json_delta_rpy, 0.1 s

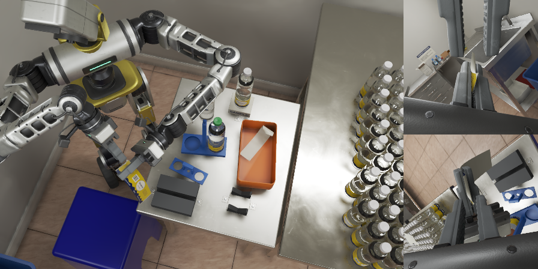R 469 -71 397, 54 20 -82, -77 -28 -57, 16. L 508 -85 359, 34 -94 0, -60 -22 -77, 2. Base. Camera 932 -62 1393, -38 20 -90, 47 88 0

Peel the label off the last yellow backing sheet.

{"left": {"grip": 0.00}}
